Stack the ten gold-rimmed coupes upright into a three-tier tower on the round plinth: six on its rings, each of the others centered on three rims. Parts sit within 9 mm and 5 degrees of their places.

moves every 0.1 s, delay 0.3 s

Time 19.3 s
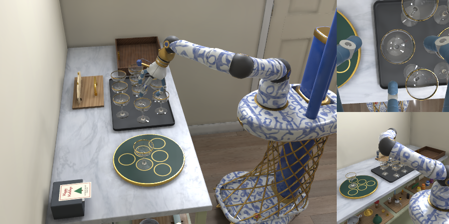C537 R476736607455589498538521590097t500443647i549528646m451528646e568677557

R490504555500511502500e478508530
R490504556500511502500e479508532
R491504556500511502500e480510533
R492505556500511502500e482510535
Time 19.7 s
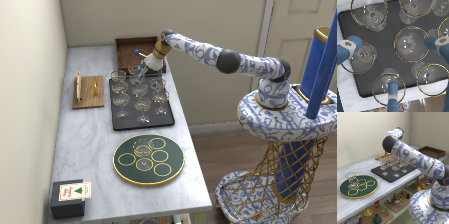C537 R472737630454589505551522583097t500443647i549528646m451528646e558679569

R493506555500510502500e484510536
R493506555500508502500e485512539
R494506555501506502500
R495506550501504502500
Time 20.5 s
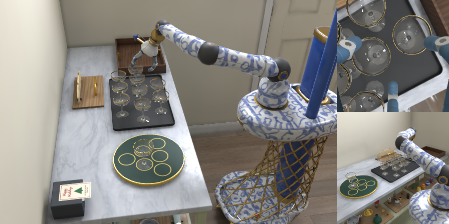C537 R466742677454587517570524567097t500443647i549528646m451528646e544687601

hold
hold
hold
hold
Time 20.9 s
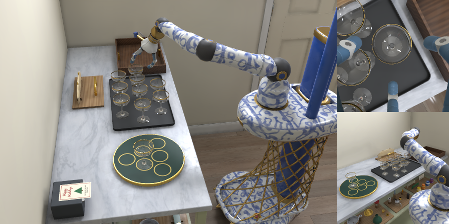C537 R465743686453587517570525567097t500443647i549528646m451528646e543688610

R499504500
R498509500e498507500
R496518500e496514501
R494525501
R492528502
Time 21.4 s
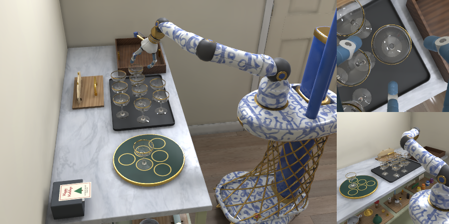C537 R465743686453586517570525567097t500443647i549528646m451528646e543689610

R491527502
R493521502
R495511502
R498505501
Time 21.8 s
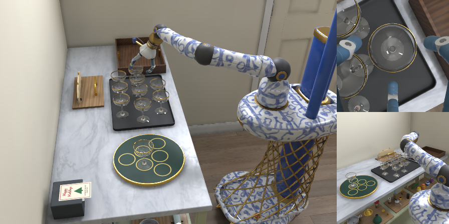C537 R462753686453587517570525567097t500443647i549528646m451528646e541695611

hold
hold
hold
Rt500506500i495497500m505497500
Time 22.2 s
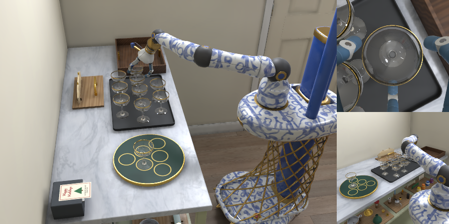C537 R460759687453587517570525567097t500443647i549528646m451528646e541698614

Rt500511500i490494500m510494500
Rt500511500i489494500m511494500
Rt500509500i494497500m511494500
R500500500t500498500i501500500m510494500
Rm510494500
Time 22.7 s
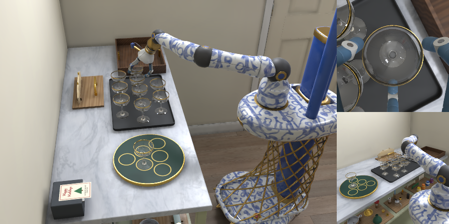C537 R460759687453587517570525567087t500449647i545526646m455526646e541698614

Rm510494500
Rm510494500
Rt500505500i494497500m503498499
Rt500510499i488494499m506497497
